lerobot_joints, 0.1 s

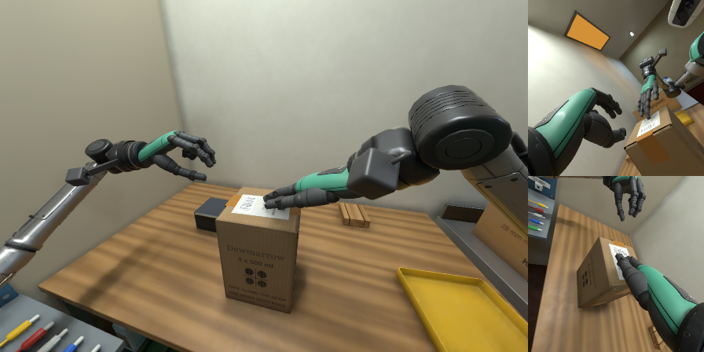R joints 79 43 -38 129 76 -95 32, 414 -69 228, 5 4 -100, 74 66 6, 21, tips 56 104 74, 27 144 97, 4 137 117, -18 143 100, -40 122 85. L joints 66 42 -26 81 142 -77 -63, 526 137 303, 0 -84 -54, 7 54 -84, 26, tips 15 -26 125, 24 -67 125, 6 -67 125, -10 -40 65, -21 -39 60. Torso joints 205. Base. Head 1 13. Camera 174 1 438, 92 2 -40, 2 -100 0
{"right_j1.pos": 78.6, "right_j2.pos": 42.8, "right_j3.pos": -38.0, "right_j4.pos": 129.4, "right_j5.pos": 76.1, "right_j6.pos": -95.1, "right_j7.pos": 31.6, "right_grip.pos": 22, "right_thumb_x.pos": 55.6, "right_thumb_y.pos": 103.9, "right_thumb_z.pos": 74.4, "right_index_x.pos": 26.9, "right_index_y.pos": 143.6, "right_index_z.pos": 96.7, "right_middle_x.pos": 3.5, "right_middle_y.pos": 136.6, "right_middle_z.pos": 116.7, "right_ring_x.pos": -17.5, "right_ring_y.pos": 142.9, "right_ring_z.pos": 100.2, "right_little_x.pos": -39.7, "right_little_y.pos": 122.4, "right_little_z.pos": 85.0, "left_j1.pos": 66.3, "left_j2.pos": 42.4, "left_j3.pos": -26.2, "left_j4.pos": 81.4, "left_j5.pos": 142.2, "left_j6.pos": -76.9, "left_j7.pos": -62.7, "left_grip.pos": 27, "left_thumb_x.pos": 15.1, "left_thumb_y.pos": -25.8, "left_thumb_z.pos": 124.5, "left_index_x.pos": 23.8, "left_index_y.pos": -67.0, "left_index_z.pos": 125.2, "left_middle_x.pos": 6.2, "left_middle_y.pos": -66.8, "left_middle_z.pos": 125.3, "left_ring_x.pos": -9.5, "left_ring_y.pos": -39.8, "left_ring_z.pos": 65.5, "left_little_x.pos": -21.4, "left_little_y.pos": -39.3, "left_little_z.pos": 59.6, "t1.pos": 204.6, "forward.pos": 0.0, "left.pos": 0.0, "turn_left.pos": 0.0, "pan.pos": 1.1, "tilt.pos": 13.4}

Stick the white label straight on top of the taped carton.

{"right_j1.pos": 77.8, "right_j2.pos": 42.1, "right_j3.pos": -39.6, "right_j4.pos": 129.5, "right_j5.pos": 74.3, "right_j6.pos": -94.4, "right_j7.pos": 32.0, "right_grip.pos": 23, "right_thumb_x.pos": 55.3, "right_thumb_y.pos": 104.0, "right_thumb_z.pos": 74.6, "right_index_x.pos": 26.8, "right_index_y.pos": 143.5, "right_index_z.pos": 96.9, "right_middle_x.pos": 5.1, "right_middle_y.pos": 139.8, "right_middle_z.pos": 114.1, "right_ring_x.pos": -17.9, "right_ring_y.pos": 145.6, "right_ring_z.pos": 96.5, "right_little_x.pos": -39.4, "right_little_y.pos": 122.4, "right_little_z.pos": 85.4, "left_j1.pos": 69.1, "left_j2.pos": 46.0, "left_j3.pos": -25.8, "left_j4.pos": 82.0, "left_j5.pos": 139.9, "left_j6.pos": -71.7, "left_j7.pos": -57.4, "left_grip.pos": 27, "left_thumb_x.pos": 14.9, "left_thumb_y.pos": -25.4, "left_thumb_z.pos": 124.6, "left_index_x.pos": 23.8, "left_index_y.pos": -66.9, "left_index_z.pos": 125.4, "left_middle_x.pos": 5.7, "left_middle_y.pos": -66.8, "left_middle_z.pos": 125.2, "left_ring_x.pos": -9.6, "left_ring_y.pos": -40.5, "left_ring_z.pos": 65.0, "left_little_x.pos": -21.3, "left_little_y.pos": -39.0, "left_little_z.pos": 59.6, "t1.pos": 204.1, "forward.pos": 0.0, "left.pos": 0.1, "turn_left.pos": 0.0, "pan.pos": 1.1, "tilt.pos": 13.5}
